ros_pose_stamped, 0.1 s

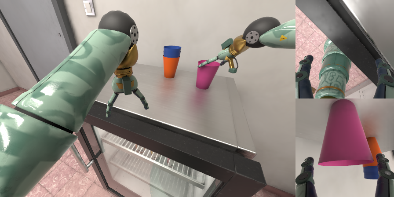R 459 -416 102, 73 -7 -68, 10 99 0, 83, tips 0 -50 97, 0 49 97. L 353 -63 55, 0 0 -100, 0 -100 0, 83, tips 0 50 96, 0 -49 97. Camera 115 -32 248, 78 -28 -56, -34 -94 0
right_pose: {position: {x: 0.4588, y: -0.4160, z: 0.1020}, orientation: {x: 0.046, y: 0.916, z: -0.019, w: 0.397}}
right_gripper: {position: 0.0832}
right_thumb: {thumb_x: 0.0000, thumb_y: -0.0501, thumb_z: 0.0968}
right_index: {index_x: 0.0000, index_y: 0.0491, index_z: 0.0973}
left_pose: {position: {x: 0.3527, y: -0.0628, z: 0.0546}, orientation: {x: -1.000, y: 0.000, z: 0.001, w: 0.001}}
left_gripper: {position: 0.0832}
left_thumb: {thumb_x: 0.0000, thumb_y: 0.0496, thumb_z: 0.0964}
left_index: {index_x: 0.0000, index_y: -0.0493, index_z: 0.0967}

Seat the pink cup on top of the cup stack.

right_pose: {position: {x: 0.4692, y: -0.4160, z: 0.0986}, orientation: {x: 0.047, y: 0.916, z: -0.019, w: 0.397}}
right_thumb: {thumb_x: 0.0000, thumb_y: -0.0500, thumb_z: 0.0968}
right_index: {index_x: 0.0000, index_y: 0.0485, index_z: 0.0973}
left_pose: {position: {x: 0.3526, y: -0.0628, z: 0.0546}, orientation: {x: -1.000, y: 0.000, z: 0.000, w: 0.001}}
